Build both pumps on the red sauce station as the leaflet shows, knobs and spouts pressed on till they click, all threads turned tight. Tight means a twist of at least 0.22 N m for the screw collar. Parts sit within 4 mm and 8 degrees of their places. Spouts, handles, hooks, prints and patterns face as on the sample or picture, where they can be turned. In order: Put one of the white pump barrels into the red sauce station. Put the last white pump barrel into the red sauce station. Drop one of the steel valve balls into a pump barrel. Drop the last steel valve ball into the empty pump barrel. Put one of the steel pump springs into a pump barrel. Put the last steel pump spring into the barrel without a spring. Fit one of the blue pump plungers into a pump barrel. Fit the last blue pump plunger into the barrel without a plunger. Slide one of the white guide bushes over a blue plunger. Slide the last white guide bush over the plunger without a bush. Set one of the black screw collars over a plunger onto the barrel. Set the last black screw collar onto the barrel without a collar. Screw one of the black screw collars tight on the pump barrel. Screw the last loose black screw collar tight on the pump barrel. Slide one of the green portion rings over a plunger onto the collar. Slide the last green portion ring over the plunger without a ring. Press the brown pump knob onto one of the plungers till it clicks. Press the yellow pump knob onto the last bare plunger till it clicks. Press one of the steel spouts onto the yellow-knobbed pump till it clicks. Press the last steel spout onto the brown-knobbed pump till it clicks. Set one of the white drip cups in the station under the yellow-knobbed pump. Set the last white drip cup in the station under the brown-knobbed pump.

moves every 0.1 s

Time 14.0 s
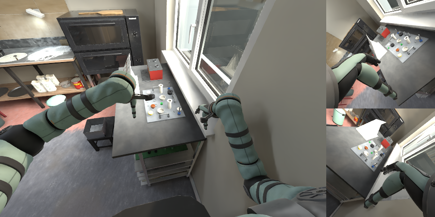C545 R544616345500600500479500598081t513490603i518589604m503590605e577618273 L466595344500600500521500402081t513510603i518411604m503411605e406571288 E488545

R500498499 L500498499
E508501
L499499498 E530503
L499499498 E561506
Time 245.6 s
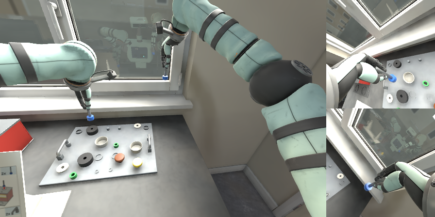C533 R503531375499600500469500595002t513533604i520547605m505546605e556520304 L434563342501600501573500432000t513466604i520451605m505456604e408517263 E484521

Lt501494498i499504498m501500500
Li498505498
Lt502492498i498507498m500501500 B498500499
Lt502492497m500502499 B492501498
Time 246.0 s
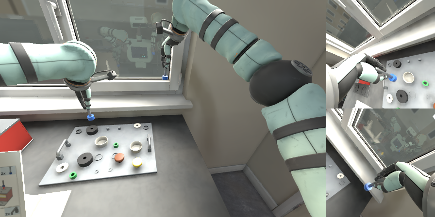C533 R503532375499600500469500595002t513533604i520547605m505546605e556520303 L435563342501600500573500432000t513466604i520451605m505456604e408517263 E484521

L501498497 B484501495
Lt501494498i499506498m500501500 B476501492
Lt501496499i499505498m500500501 B468502490
Lt501497499 B461503488
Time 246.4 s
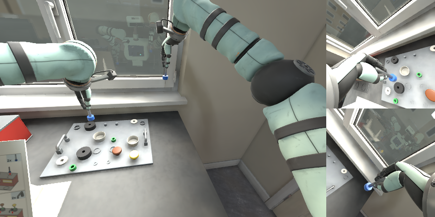C533 R503531375499600500469500595002t513533604i520547605m505546605e556519305 L435563341500600500573500432001t513467604i520451605m505456605e407516264 E484521

Li499504499m500499500 B455504486
Lt500497499i499503499 B450504484
Lt500498499i499502499 B444504482
B440505481
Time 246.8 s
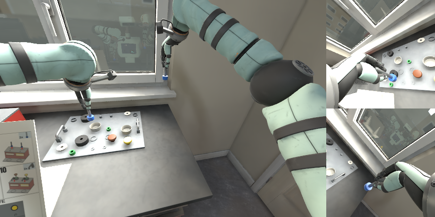C533 R503532375499600500469500595002t513533604i520547605m505546605e555520306 L435563342501600500573500432001t513467604i520450605m505455604e407517265 E484521

Lt501497499i499504498 B436505480
Lt501493498i499507498m500501500 B433505479
Lt501490497i499508498m500502499 B431506478
B431506478
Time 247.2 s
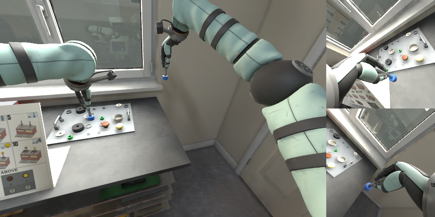C533 R503531375499600500469500595002t513533604i520547605m505546605e554520308 L435563342500600501573500432000t513466604i521451605m505456604e407517266 E484521

Lm500502499 B430506478
Lt501493498i498505498 B431506478
Lt501496499m500501500 B433505478
Lt501497499i499504498m500499500 B436505479
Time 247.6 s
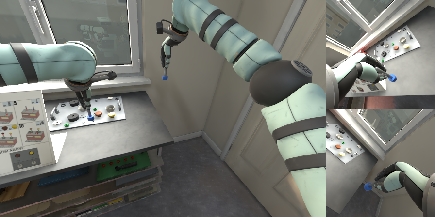C533 R503531376499600500469500595002t513533604i520547605m505546605e556520304 L435563342501600501573500432000t513466604i520451605m505456604e408517264 E484521

Lt501498500i499503499 B440505481
B444504482
Lt500498500m500499501 B449504484
Li500503499 B454504486
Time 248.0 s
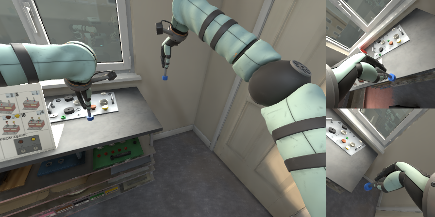C533 R503532376499600500469500595002t513533604i520547605m505546605e554520307 L434563343500600501573500432002t513467605i520450606m505455605e407517266 E484521

Lt500499499m500499501 B461503488
Li500502499 B468502490
B476502492
B484501494
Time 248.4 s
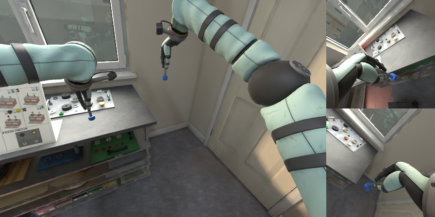C533 R503531376499600500469500595002t513533604i520547605m505546605e555520306 L434563343500600501573500432002t513467604i521450605m505455605e408517265 E484521

Lt501497499i499504499 B492500497
Lt501493498i498506498m500502499 B496502499
Lt501491497i498507498m500503498 B497507497
B494514493
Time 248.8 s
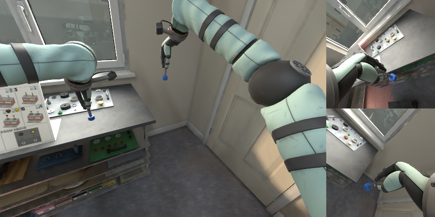C533 R503532376499600500469500595002t513533604i520547605m505546605e555520303 L434563342500600500573500432000t513466604i520451605m505456604e408517263 E484521

Lt501493498i499506498m500502499 B490522489
Li499505498m500501500 B486530486
Lt501494498 B483537483
Lt501495499i499504499 B480543479
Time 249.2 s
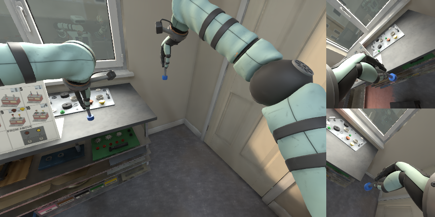C533 R503531375499600500469500595002t513533604i520547605m505546605e557520306 L434563342500600501573500432000t513466604i520451605m505456605e409517264 E484521

Lt501497499i499504499m500500499 B477548476
Lt501498499i499503499m500499500 B476552475
Lt501498499 B475556473
Lt500499500 B473559471
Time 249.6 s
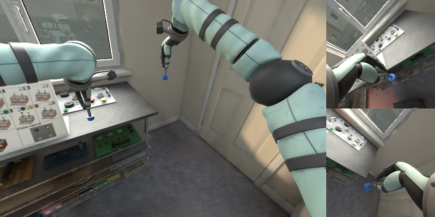C533 R503531375499600500469500595002t513533604i520547605m505546605e556520304 L434563342500600500573500432001t513467604i520451605m505455604e408517263 E484521

Lt501496499i499505498m500501500 B471562470
Lt501492497i498507498m500502499 B471563470
B472563470
Lt501494498i499505499m500501500 B472562470
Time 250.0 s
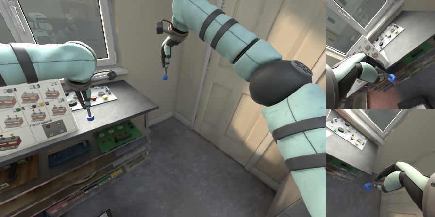C533 R503531376499600500469500595002t513533604i520547605m505546605e558520307 L435563342501600501573500432000t513466604i520451606m505456604e410517265 E484521

B473561470
Li499506498 B474558472
Lt501496499i499505498 B475554474
Lt501497499i499504498m500499500 B477549476
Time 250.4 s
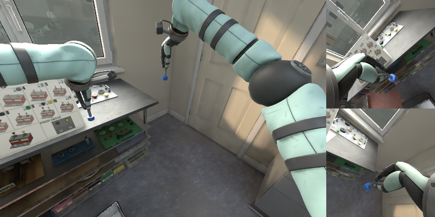C533 R503531376499600500469500595002t513533604i520547605m505546605e558520307 L435563342501600501573500432000t513467604i520451605m505456604e411517265 E484521

Lt501498499i499503499 B479544478
B482539481
Lt501496499i499504499 B485532485
Lt501493498i499507498m500501500 B488525488
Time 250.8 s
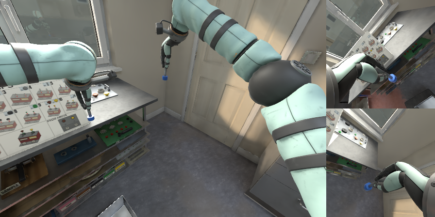C533 R503531376499600500469500595002t513533604i520547605m505546605e557520306 L435563342501600501573500432001t513467604i520451606m505456604e410517265 E484521

Lt501490497i498508497m500502499 B492518491
Lt501491497 B496510495
Lt501494498i499505498
Lt501496499i499504499m501500500
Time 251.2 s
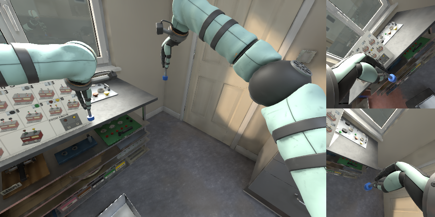C533 R503532376499600500469500595002t513533604i520547605m505546605e557520304 L435563342501600501573500432000t513466604i520451605m505456604e409517264 E484521

Lt501497499
Lm500499500
Lt500498500i499504499m500499501
Li500503499m500498501
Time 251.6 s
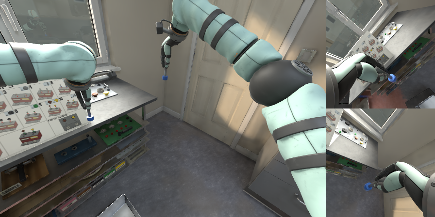C533 R503531375499600500469500595002t513533604i520547605m505546605e556520304 L435563342500600501573500432001t513467604i520450606m505456604e408517263 E484521

Lt500498500
Lt500498499
Lt500499499i499502499
hold
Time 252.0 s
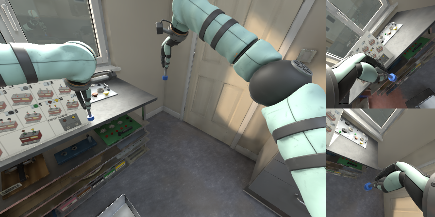C533 R503532375499600500469500595002t513533604i520547605m505546605e556520304 L435563342501600500573500432002t513467604i521450606m505455605e408517263 E484521

B500501501
Li499504499 B500507503
Lt500494498i499506498m500501499 B500516506
Lt501491498i499507498m500503499 B501526509
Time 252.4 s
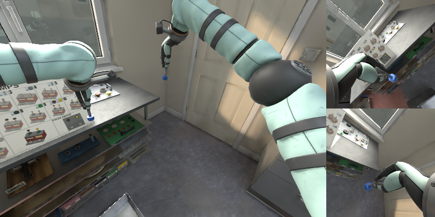C533 R503532375498600500469500595002t513533604i520547605m505546605e556520303 L434563342500600500573500432001t513467604i520451605m505455604e408517263 E484521

B501536513
Li498507498 B500544517
Lt501495498i498505498m500501499 B500550520
Lt501497499i499504499m500500499 B501556521
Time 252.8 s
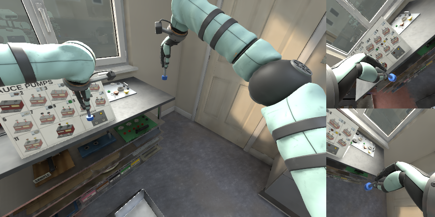C533 R503531375499600500469500595002t513533604i520547605m505546605e560520304 L434563342501600501573500432000t513466604i520451606m505456604e411517264 E484521

Lt501498499i499503499m500499500 B501562523
Lt500498499 B500565525
Lt500499499i499503499m500499501 B500566526
B500568526
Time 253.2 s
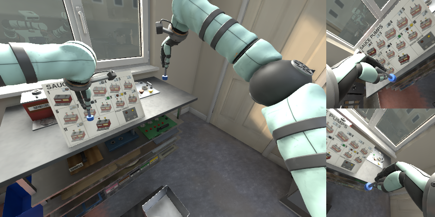C533 R503532375499600500469500595002t513533604i520547605m505546605e561520304 L435563342501600500573500432001t513467604i520450606m505455604e413517265 E484521

Lt500499500m500499501 B500567526
Lt500497499i499504498 B500565525
Lt501495499i499505498m500500499 B500561523
Lt501496499i499503499m500499500 B500557521
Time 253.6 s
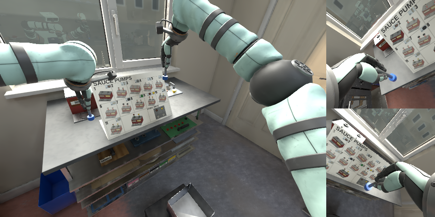C533 R503531375499600500469500595002t513533604i520547605m505546605e557520304 L435563342501600501573500432001t513467604i520451605m505455605e409517263 E484521

Lt501496499i499505499m500499500 B500551520
Lt501494498i499506498m500501500 B501544517
Lt501495499i499505499m500501500 B501535514
Lt501496499i499504499 B500526510
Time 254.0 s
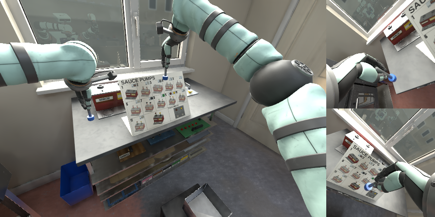C533 R504531375500600500469500595002t513533604i520547605m505546605e558520304 L435563342501600501573500432000t513466604i520451606m505456604e410517264 E484521

Lt501498500i499503499m500499501 B500517506
B500508503
Lt500499500i499503499 B503502501
B510501501
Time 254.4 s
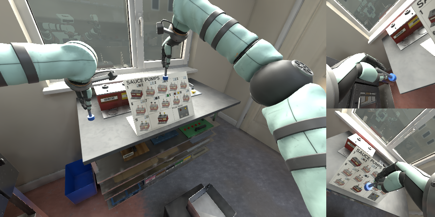C533 R504531376499600500469500595002t513533604i520547605m505546605e557520304 L435563342501600501573500432001t513467605i520451606m505455605e409517264 E484521

Li500502499m500499500 B518502502
B526503504
Lt500499499 B534504505
B540505506
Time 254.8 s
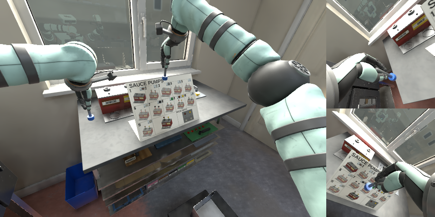C533 R503532376499600500469500595002t513533604i520547605m505546605e556520302 L434563343501600501573500432002t513467605i521450605m505455605e409518262 E484521

B546506506
B550506507
Lt501496499i499504499 B554506508
Lt501493498i498506498m500502499 B557507508
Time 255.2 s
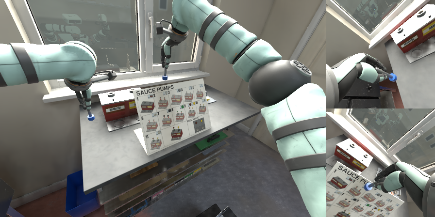C533 R503531376499600500469500595002t513533604i520547605m505546605e557520301 L434563342500600501573500432001t513467604i521451605m505455605e409517261 E484521

Lt501492498 B558508508
Lt501493498 B558508508
Lt501495499i499505499m500501500 B557507509
Lt501497499i499504499m501500500 B555507508
